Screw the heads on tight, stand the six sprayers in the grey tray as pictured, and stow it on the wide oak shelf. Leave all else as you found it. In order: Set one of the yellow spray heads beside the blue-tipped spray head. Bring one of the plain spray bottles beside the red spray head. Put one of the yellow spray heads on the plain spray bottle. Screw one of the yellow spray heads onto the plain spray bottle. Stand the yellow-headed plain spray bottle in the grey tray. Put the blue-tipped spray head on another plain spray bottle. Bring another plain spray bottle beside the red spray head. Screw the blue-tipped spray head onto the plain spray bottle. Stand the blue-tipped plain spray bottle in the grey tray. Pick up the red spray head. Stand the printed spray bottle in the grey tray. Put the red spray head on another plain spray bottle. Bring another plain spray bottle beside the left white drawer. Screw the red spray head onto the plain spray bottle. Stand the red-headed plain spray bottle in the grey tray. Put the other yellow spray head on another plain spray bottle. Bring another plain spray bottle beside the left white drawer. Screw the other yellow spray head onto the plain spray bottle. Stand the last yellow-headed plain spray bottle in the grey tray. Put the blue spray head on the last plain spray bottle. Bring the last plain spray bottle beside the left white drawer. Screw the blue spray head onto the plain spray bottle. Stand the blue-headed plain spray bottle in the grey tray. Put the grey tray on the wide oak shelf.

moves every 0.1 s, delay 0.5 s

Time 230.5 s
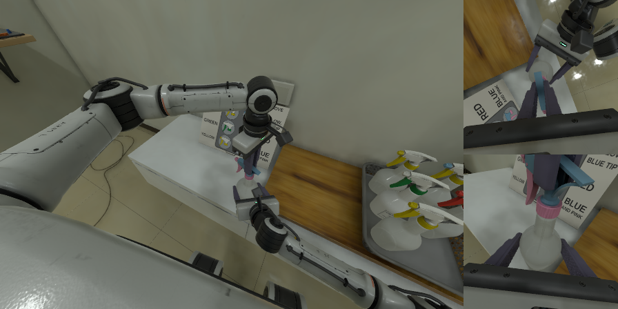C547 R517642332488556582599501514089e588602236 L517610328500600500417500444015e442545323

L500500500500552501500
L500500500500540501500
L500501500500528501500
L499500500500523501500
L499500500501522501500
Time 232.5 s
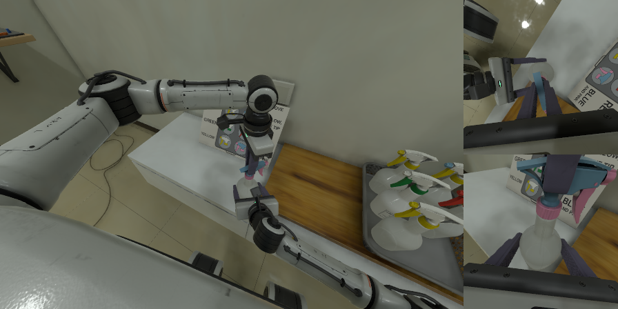C548 R517642332491556582599500511088e586603236 L517610328500600500474500597016e442544323

hold
R500500500500499500500
hold
hold
hold
L500500500500499500500
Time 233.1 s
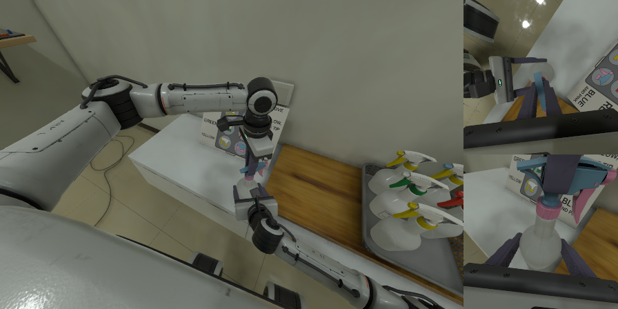C547 R517643332492556583599500510088e586603236 L517611328500600500474500597016e442545323

R499495500498499500500 L500500500500490500500
R499489499495499499500 L500500500500479500500
R500482499492499499500 L500500500500467500500
R499476499490498499500 L500500500500456500500
R499476499489498498500 L500500500500451499500
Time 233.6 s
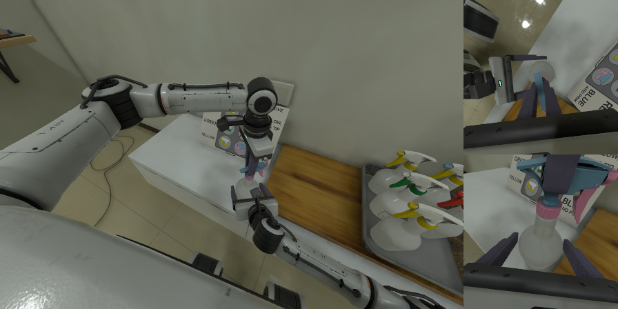C547 R517643332491556582599500511106e586603236 L517611328500600500474500597015e442545323

R499479498490498498500 L500500500500450499500e499501500
R499484498493499499500 L500500500500450500500
R500489499496499499500 L500500500500450500500
R500495500 L500500500500450500500
R500499500499500500500 L500500500500450500500
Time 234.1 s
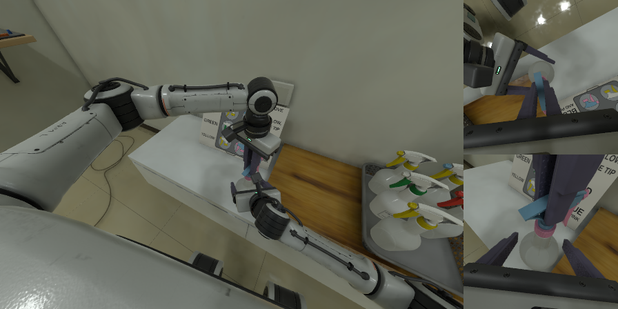C547 R517633332490568573599500514106e587598244 L517611328500600500419500559015e442547323

L500500500500450500500e502500500
L500500500500451500500
L500500500500458500500
L500500500500467500500
L500500500500481500500
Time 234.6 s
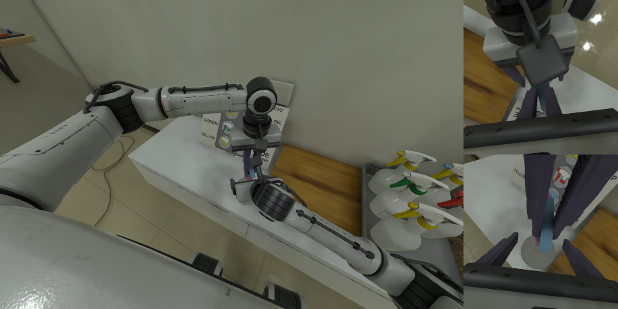C547 R516628331489573567599500516106e587595248 L517611328500600500405500469015e442548323

L500500500500493500500
hold
hold
R500500500500500500460
R500500500500500500460
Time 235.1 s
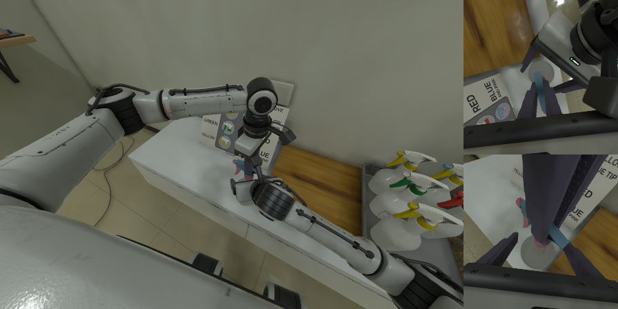C547 R516628331489573567599500516106e587595248 L517611328500600500446500416015e442549323

R500500500500500500460
R500500500500500500460
R500500500500500500472
hold
hold
hold
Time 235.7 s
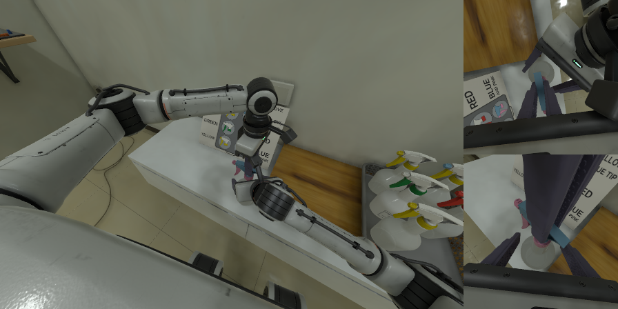C547 R516628331489573567599500516075e587595248 L517611328500600500447500415015e442549323

L500500500500497500500
L500500500500488500500
L500500500500477500500
L500500500500467500500
L500500500500464500500
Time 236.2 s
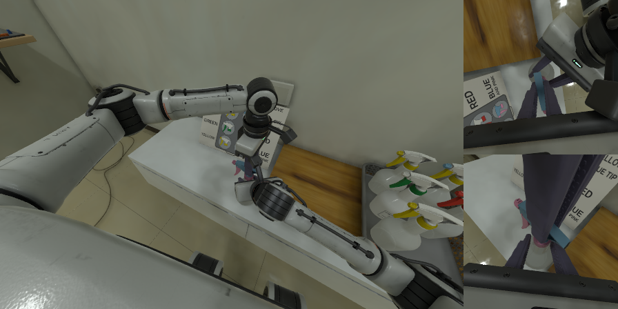C547 R516628331489573567599500516047e587595248 L517611328500600500447500415015e442549323

L500500500500469500500e500500500
L500500500500479500500
L500500500500490500500
hold
hold
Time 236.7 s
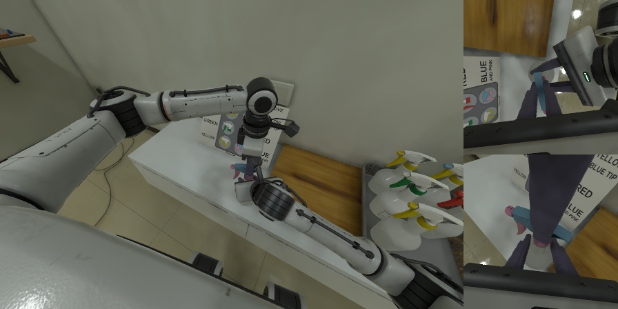C547 R516628331489573567599500516047e587595248 L517611328500600500491500400015e442551323

R500500500500500500484 L500500500500500500529
hold
hold
hold
hold
hold
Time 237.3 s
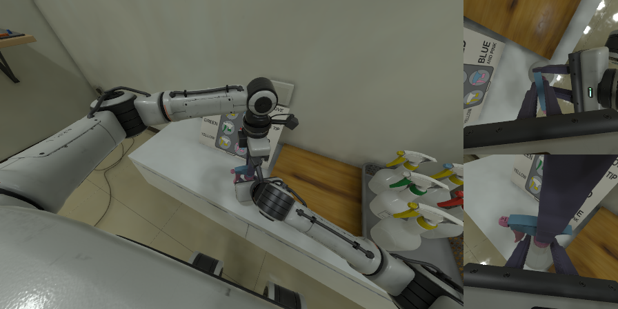C547 R516628331489573567599500516047e587595248 L517611328500600500511500401015e442551323

R500500500500500500493
L500498500
L500495500
L500493500
L500493500
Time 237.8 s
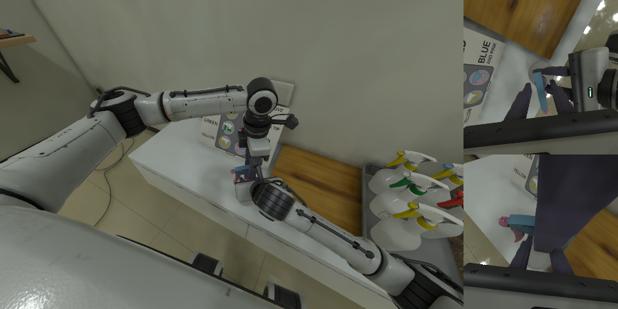C547 R516628331489573567599500516037e587595248 L517611328500600500511500401044e442551323

L500491500
L500487500
L500482500
L500479500
L500476499
R500499500 L500473500e500481501
